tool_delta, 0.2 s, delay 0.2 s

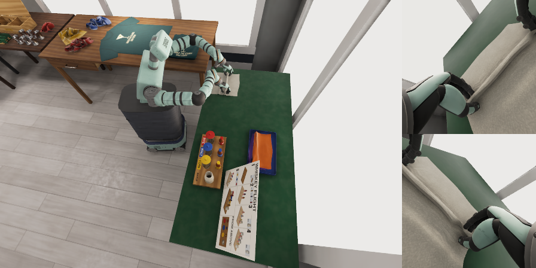R 121 1118 1001, 1 100 0, 98 -1 -18, 17, tips 13 26 104, 17 54 105, 4 57 105. L 157 1118 1192, 0 100 0, -98 0 19, 17, tips 13 -26 104, 18 -54 105, 4 -56 105. Base. Camera 1129, -5 87 49, 100 6 0

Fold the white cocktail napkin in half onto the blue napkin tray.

R500500502493500500497t500503500i500499500m500497500 L500500502508500500498t500497500i500501500m500501500 B500500500
